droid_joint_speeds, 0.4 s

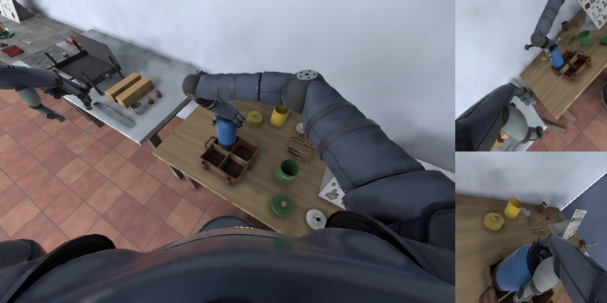R joints 83 0 -101 66 73 -111 156, 549 -41 201, 0 0 -100, 1 -100 0, 95, tips 15 -11 123, 22 101 125, 5 98 125, -12 94 122, -28 95 107. L joints 54 85 -36 104 110 -76 -31, 456 390 402, 0 0 -100, -64 77 0, 53, tips 15 -13 125, 24 -80 126, 7 -81 126, -10 -40 66, -22 -39 59. Torso joints 747. Base. Head -5 60. Camera 116 -6 705, 50 -4 -87, -9 -100 0

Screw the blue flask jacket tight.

[0.00, 0.00, 0.00, 0.00, 0.00, 0.00, 0.00, 0.00, 0.000, -0.038, -0.019, -0.001, 0.038, -0.015, 0.000, 0.033, -0.007, 0.000, 0.040, -0.008, 0.001, 0.027, -0.016, 0.00, 0.00, 0.00, 0.00, 0.00, 0.00, 0.00, 0.45, 0.000, 0.000, 0.000, 0.000, 0.000, 0.000, 0.000, 0.000, 0.000, 0.000, 0.000, 0.000, 0.000, 0.000, 0.000, 0.000, 0.000, 0.000, 0.000, 0.00, 0.00]
